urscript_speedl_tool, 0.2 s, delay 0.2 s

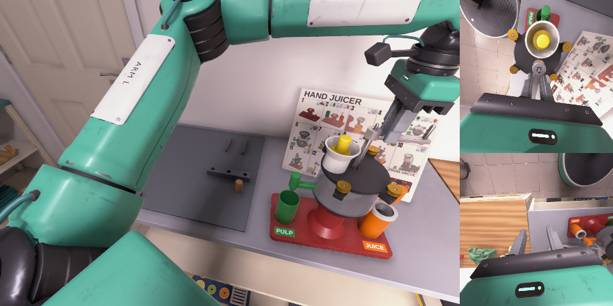R 603 204 81, 0 100 0, -99 0 11, 43. L 307 230 331, -1 100 1, 17 -1 99, 15. Base. Head 36 40. Camera 566, 0 64 76, 100 0 0

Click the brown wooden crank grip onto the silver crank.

speedl(in_tool([0.000, 0.000, 0.000, 0.00, 0.00, 0.00]), a=5) # right
rq_move(156) # right
speedl(in_tool([-0.002, -0.001, -0.004, 0.00, 0.00, 0.00]), a=5) # left
rq_move(152) # left
set_base([0.000, 0.000, 0.00])
set_head([0.00, 0.00])
